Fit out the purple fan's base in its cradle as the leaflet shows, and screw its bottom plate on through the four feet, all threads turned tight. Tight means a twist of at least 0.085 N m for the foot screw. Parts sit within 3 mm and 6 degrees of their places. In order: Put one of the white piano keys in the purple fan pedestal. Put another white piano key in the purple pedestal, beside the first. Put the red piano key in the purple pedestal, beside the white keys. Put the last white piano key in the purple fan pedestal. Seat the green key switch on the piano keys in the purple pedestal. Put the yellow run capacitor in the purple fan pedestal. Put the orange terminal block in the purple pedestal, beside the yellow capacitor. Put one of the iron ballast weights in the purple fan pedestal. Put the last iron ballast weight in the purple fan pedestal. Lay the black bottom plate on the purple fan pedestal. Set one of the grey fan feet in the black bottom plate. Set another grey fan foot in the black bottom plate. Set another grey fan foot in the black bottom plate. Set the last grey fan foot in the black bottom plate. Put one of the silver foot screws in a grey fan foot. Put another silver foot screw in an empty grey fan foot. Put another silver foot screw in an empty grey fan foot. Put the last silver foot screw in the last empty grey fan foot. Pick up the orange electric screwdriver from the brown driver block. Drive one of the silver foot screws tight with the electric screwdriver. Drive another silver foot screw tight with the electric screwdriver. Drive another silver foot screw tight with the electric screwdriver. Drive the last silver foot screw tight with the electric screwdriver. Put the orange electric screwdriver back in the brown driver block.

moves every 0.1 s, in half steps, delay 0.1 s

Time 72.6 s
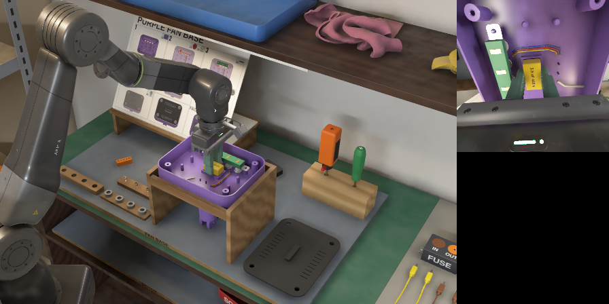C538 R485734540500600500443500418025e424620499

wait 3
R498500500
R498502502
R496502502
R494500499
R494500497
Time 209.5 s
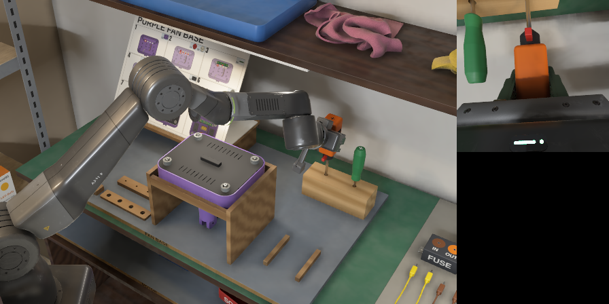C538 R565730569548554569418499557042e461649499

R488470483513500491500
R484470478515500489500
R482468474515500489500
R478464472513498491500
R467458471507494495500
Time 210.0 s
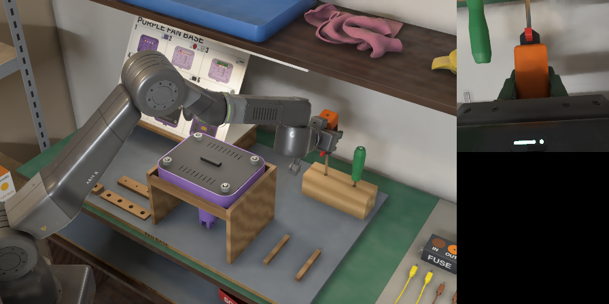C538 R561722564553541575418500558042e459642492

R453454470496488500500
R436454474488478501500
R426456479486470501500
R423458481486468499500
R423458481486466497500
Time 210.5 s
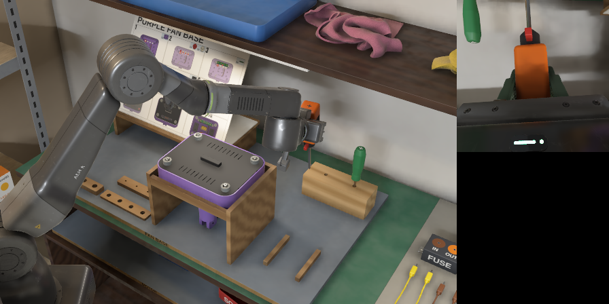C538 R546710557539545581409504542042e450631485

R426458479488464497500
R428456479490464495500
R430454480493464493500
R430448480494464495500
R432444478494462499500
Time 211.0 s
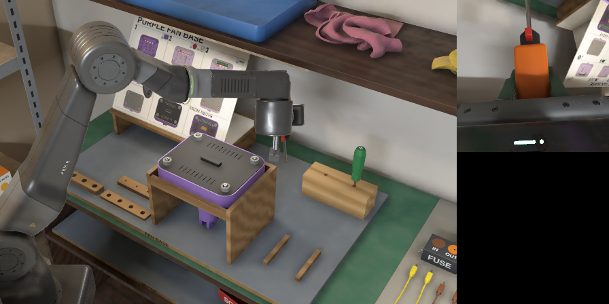C538 R527699552514551585401511510042e441622479

R436440474494464503500
R446440475493468507500
R452444476493470511500
R464462481493476513500
R475482486495484512500
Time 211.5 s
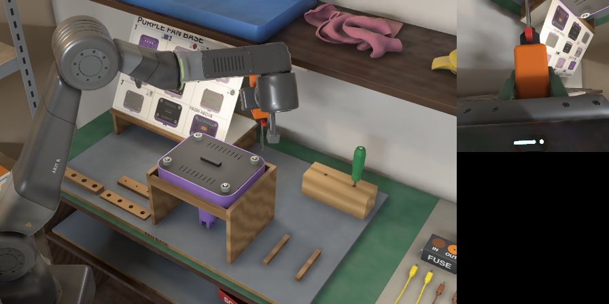C538 R512684546486555582402505479042e435617475

R487504493
R494516497498498502500
R496514498
hold
hold
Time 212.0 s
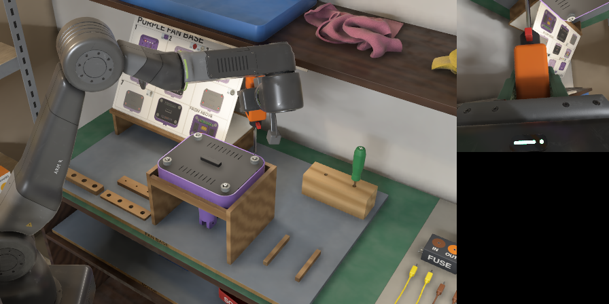C538 R509686544479556580403500474042e436618475

hold
R498502500
R498506502500498500500
R496506500
R496502500
R498502498
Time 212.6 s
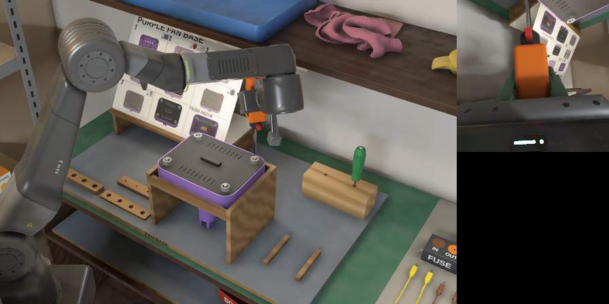C538 R509687545478556580404500473042e437619475

R498504498
hold
hold
hold
hold
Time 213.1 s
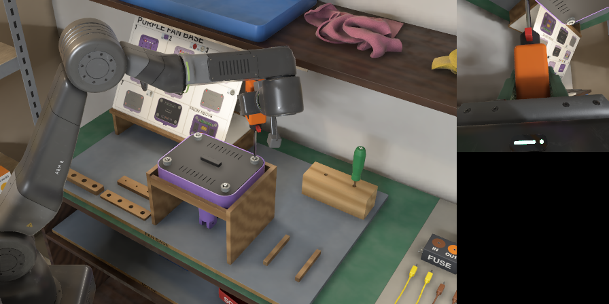C538 R509688544478556580404500474042e437619476

hold
R498504500
R498508500
R498510500
R498512502
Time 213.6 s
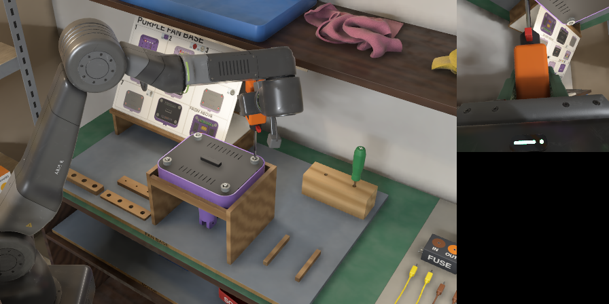C538 R509688544479556580404501474042e437619476

R498514502
hold
R498514502
hold
hold
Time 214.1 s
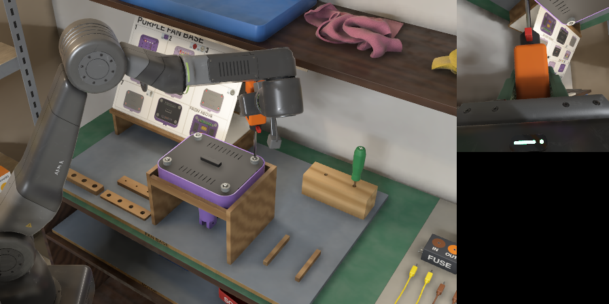C538 R509688544478556580404501474042e438619476

hold
hold
hold
hold
R496512502
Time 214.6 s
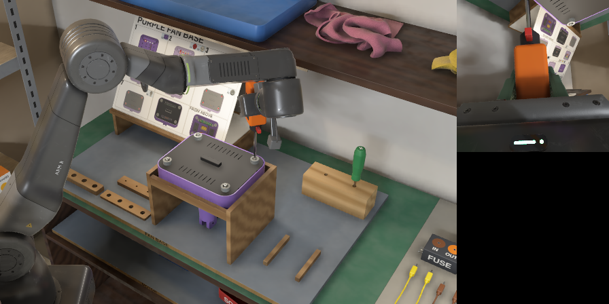C538 R510689544478556580404501474042e438619476

hold
R498512502
hold
R498512502
hold
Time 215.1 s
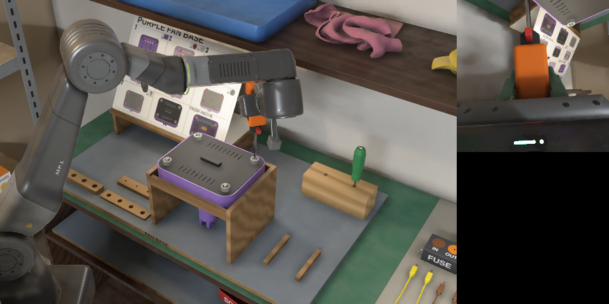C538 R509689544478556580404501474042e438619476

hold
R498512502
hold
R498512502
hold
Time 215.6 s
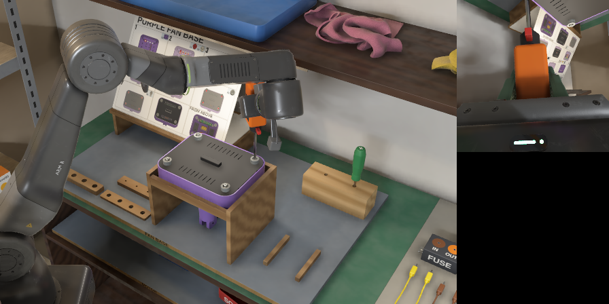C538 R510690544478556580404501474042e438619476

R496512502
hold
R498512502
hold
hold
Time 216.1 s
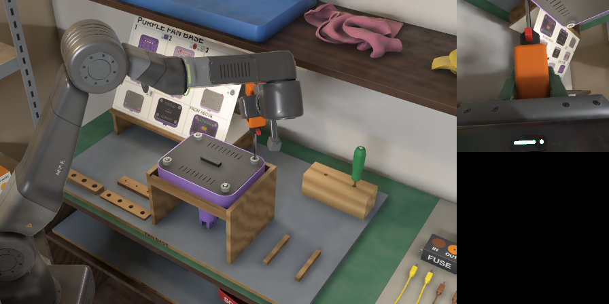C538 R509690544478556580404501473042e438619476

hold
hold
hold
hold
R498506502
R498500500500502500500
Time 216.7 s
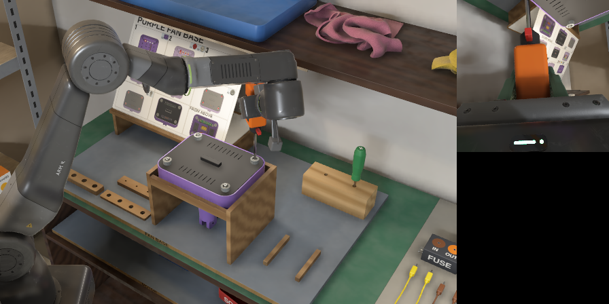C538 R509690544477556579404501472042e439620476

R496498500500490500500
R494498497500480500500
R494494497500484500500
R496490500
R496486500500498498500
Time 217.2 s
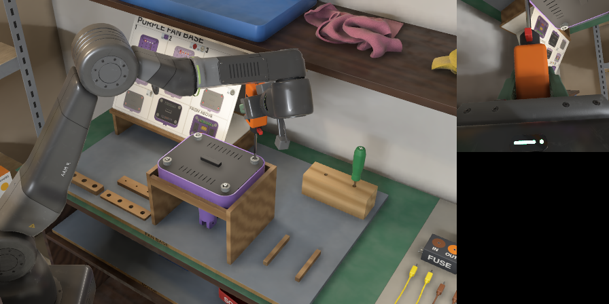C538 R509690544469556577407500463042e441622477

R496484498
hold
hold
R498498500
hold
R498494500
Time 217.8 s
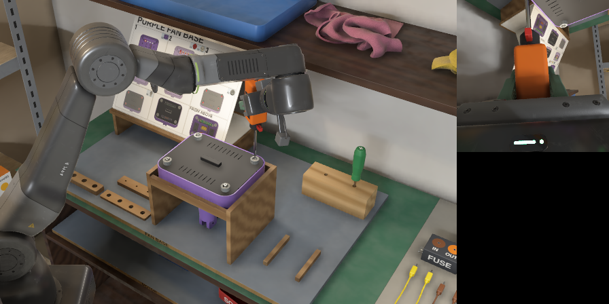C538 R509688544469556576407501462042e441621477

R496482496
R493472489
R482478474500504500500
R472492459500506500500
R459496442500508500500
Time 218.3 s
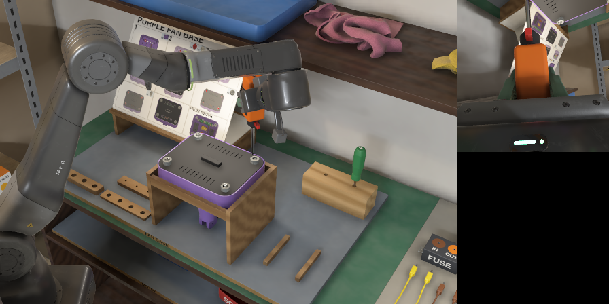C538 R506684541470556577407501464042e438619475

R450496429500510500500
R449494425500510500500
R452492431500508500500
R461496446500506500500
R471502461500504500500
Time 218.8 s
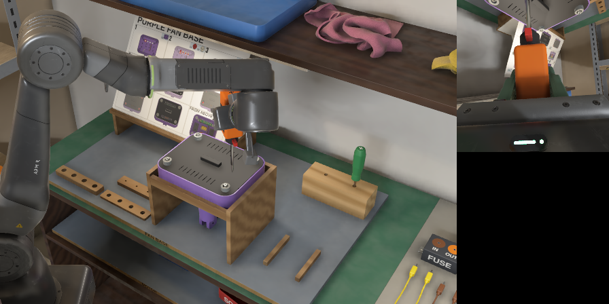C538 R494683522478556580404501472042e424610465

R484514478
R493520491
R498516500
R498510500
R498506500498502500500
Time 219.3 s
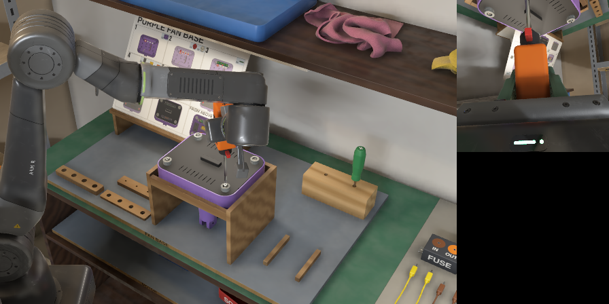C538 R492687518478556580404501473042e421609463

R498504500
R498500500500500500500
hold
R498498500
hold
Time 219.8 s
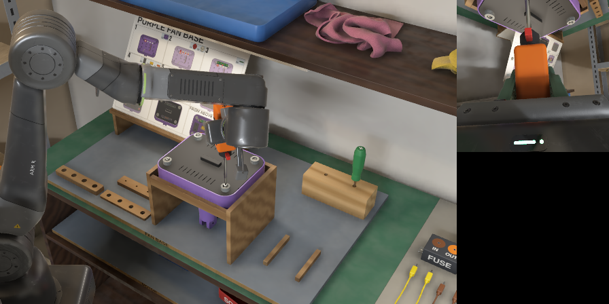C538 R492688518479556580403500474042e421609463

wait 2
R498504500
R498510500
R498512500
hold
R500514502
hold
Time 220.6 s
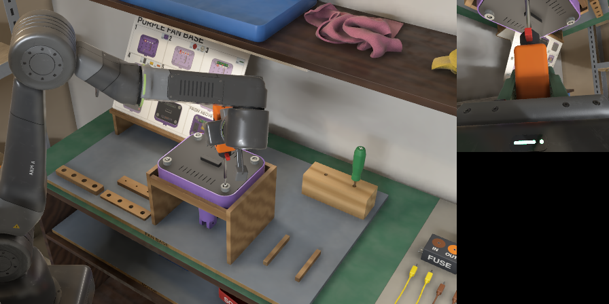C538 R491688518479556580403501474042e422610463

R498514502
R498514502
hold
hold
hold
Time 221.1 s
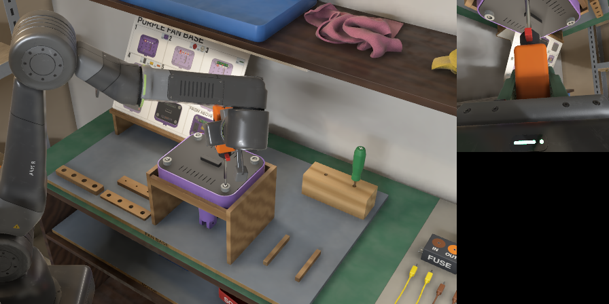C538 R491688518479556580403501474042e422610463

hold
R498512502
R498512502
R498512502
R498512502
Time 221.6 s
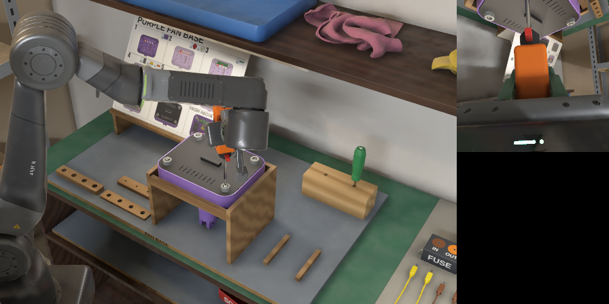C538 R492689518479556580403501474042e422610463

hold
R498512502
hold
R498512502
hold
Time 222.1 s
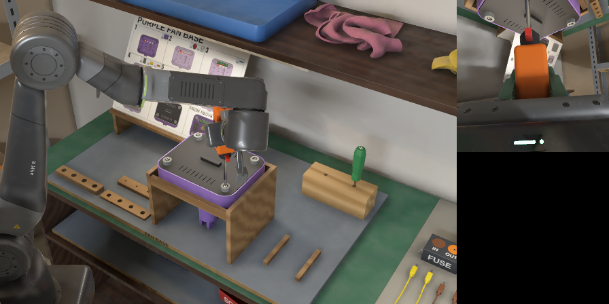C538 R492689518479556580403500474042e422610464

R498514502
hold
hold
R498514502
hold
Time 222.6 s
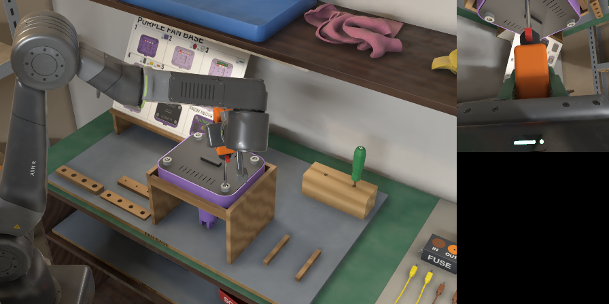C538 R492690518479556580403500474042e423610464

hold
hold
R498512502
hold
hold
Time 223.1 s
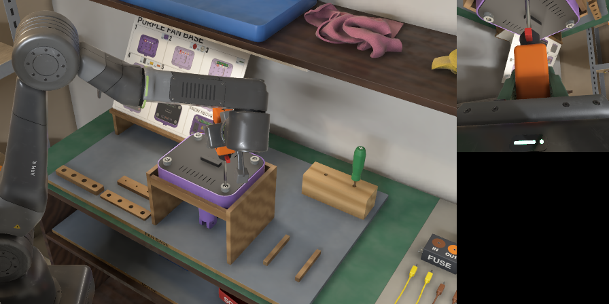C538 R491690518477556580404501472042e423610464

hold
R500506502
R500500502498502500500
R496500500498490500500
R494498499500478500500
R494494497500482500500
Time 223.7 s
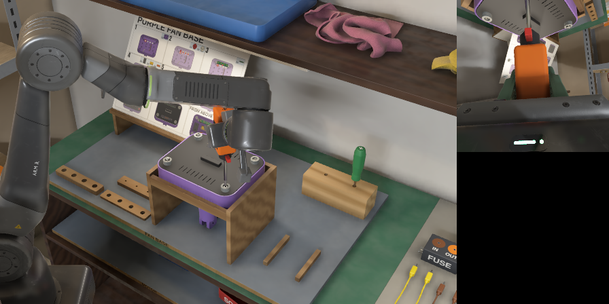C538 R491690518473556578405500467042e424611464

R496492500
R496488500
R496486500
R498490500
R498494500
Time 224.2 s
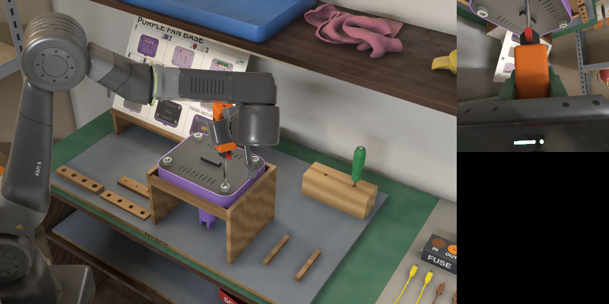C538 R491688518469556577407500462042e426611465

hold
hold
R496484502
R489470505
R474476516500502498500
R457490526500504498500
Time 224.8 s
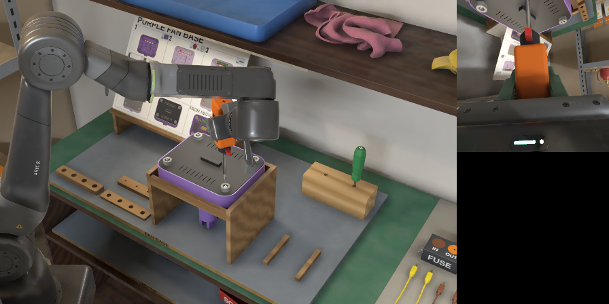C538 R490684519469556577407500462042e423610464

R438498541500506500500
R427500552500508500500
R418498557500508500500
R417496557500508500500
R421492553500508500500
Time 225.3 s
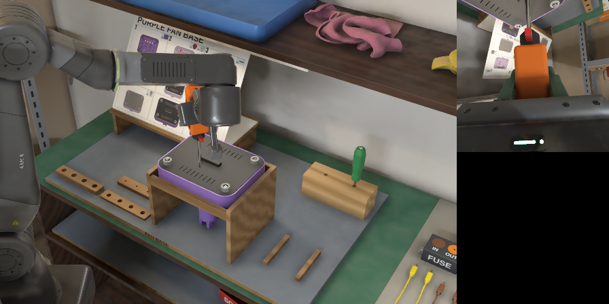C538 R474684531474556578405501468042e408606465

R429490548500506500500
R442496539500506500500
R457504528
R475512514500502500500
R489520505
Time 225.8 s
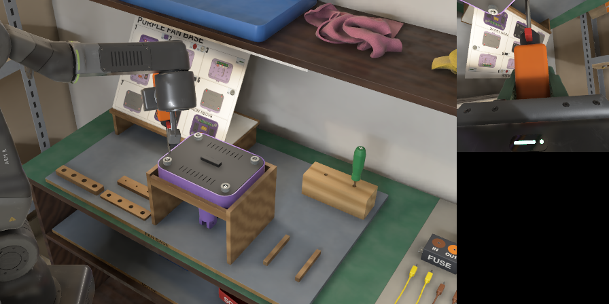C538 R457683543479556580404501474042e395603462

R498516500
R498510500
R498506500
R498504500
hold
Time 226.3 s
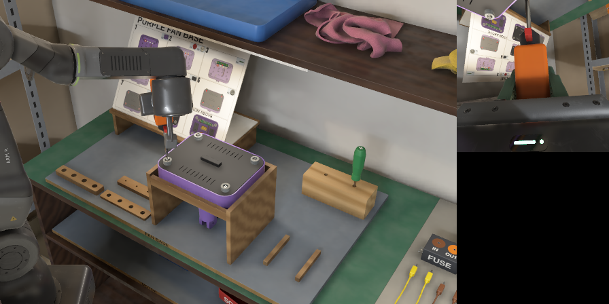C538 R455687544479556580403500474042e396603463

hold
R498498498
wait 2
R498504500
R498510500
R498510498
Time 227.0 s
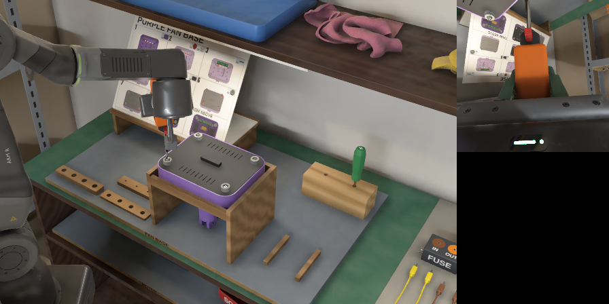C538 R455688544479556580403500474042e396603463

R498510498
R498512500
hold
hold
R498512500
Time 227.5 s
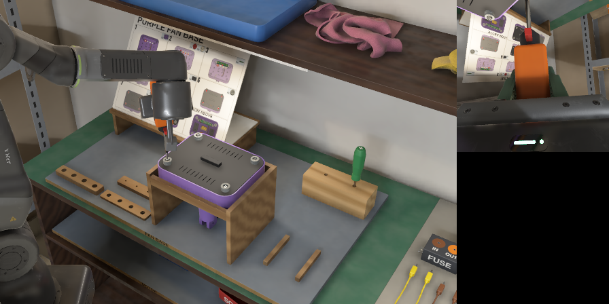C538 R455688543479556580403501474042e397603463

hold
hold
hold
hold
hold
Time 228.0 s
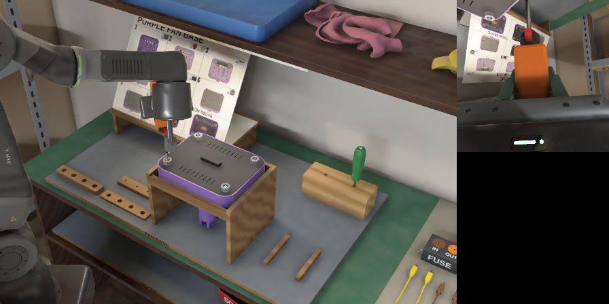C538 R455689543479556580403501474042e397603463

hold
R498510500
R498512500
hold
R500512500
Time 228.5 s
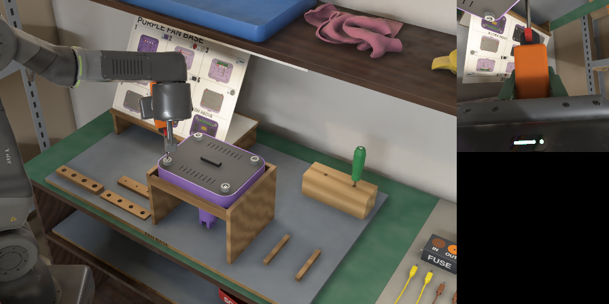C538 R455689543479556580403501474042e397603463

R500512500
hold
R498514500
hold
hold
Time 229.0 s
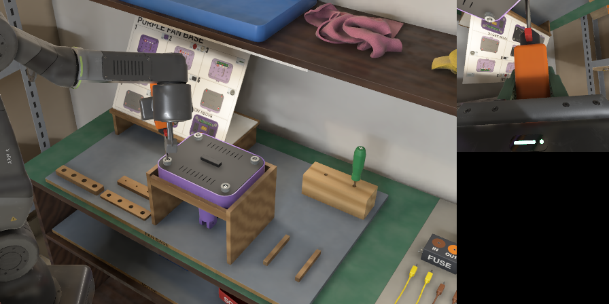C538 R455690543479555581403501474042e397603464

R500514502
hold
hold
hold
R500512500
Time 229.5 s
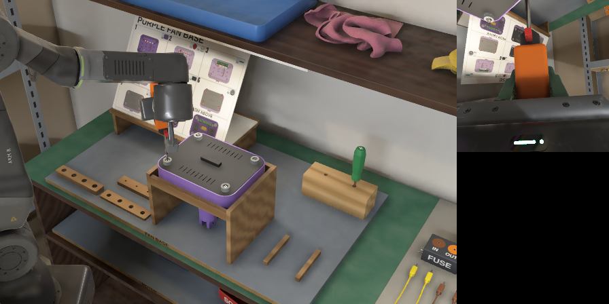C538 R455690543478556580404501472042e398604464

hold
hold
R500506500
R500500502498502500500
R496500500498490500500
R494498497498478500500
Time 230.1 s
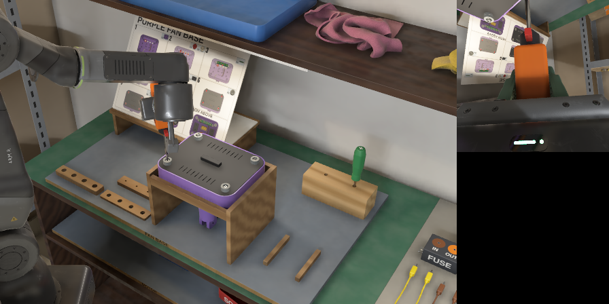C538 R455690544477556580404501472042e398604464

R496494498498482500500
R498492500
R496488498
R496484498
hold
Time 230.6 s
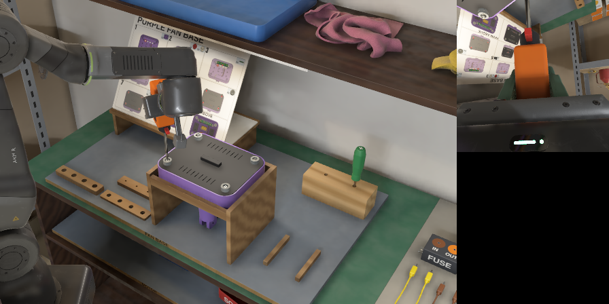C538 R455688543469557576407500462042e400604466

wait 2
R498498500
R498496500
R500482502
R503472506
R514478521500504498500
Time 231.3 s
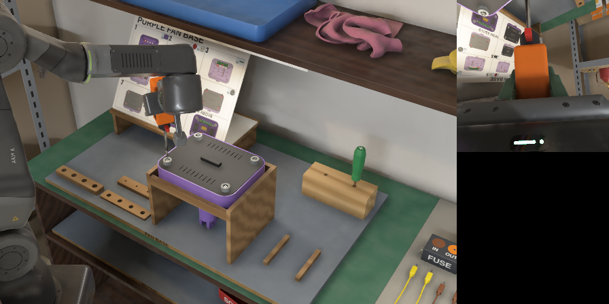C538 R455686544469557576407500462042e400604465

R527490539502506498500
R539498558502508500500
R550498571500510500500
R551494575500510500500
R548492571502510500500
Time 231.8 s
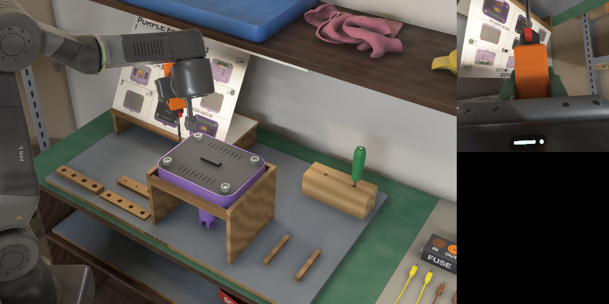C538 R464684556474557578405501468042e406606471

R537496554502508500500
R525500536502506500500
R514508519
R503518506500502500500
R500516500
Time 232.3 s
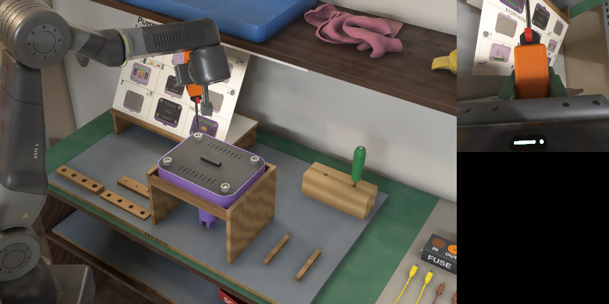C538 R473684569478556580404501473042e414609478

R498508498
R498506498
R498504498
hold
R496498498
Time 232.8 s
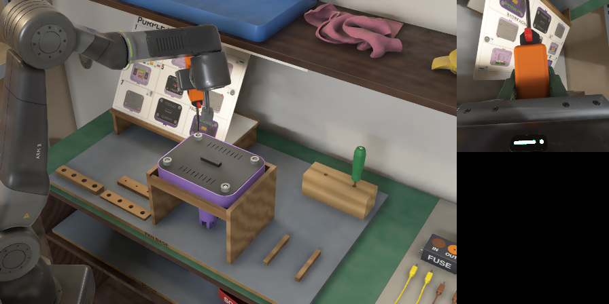C538 R474688570479556580403500474042e415610479

hold
hold
R498504498
R498510498
R498510500
hold
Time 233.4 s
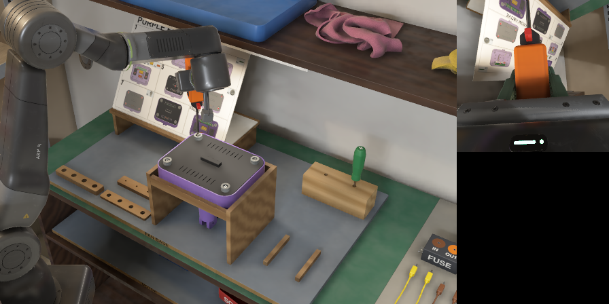C538 R474688569478556580403500474042e415610480

R498510502
hold
R498512502
hold
hold
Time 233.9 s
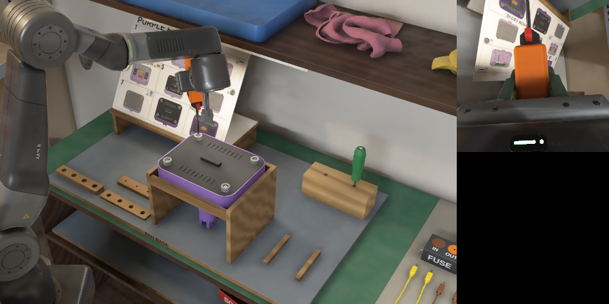C538 R474688569478556580403500474042e415610480

hold
hold
hold
R498510500
hold
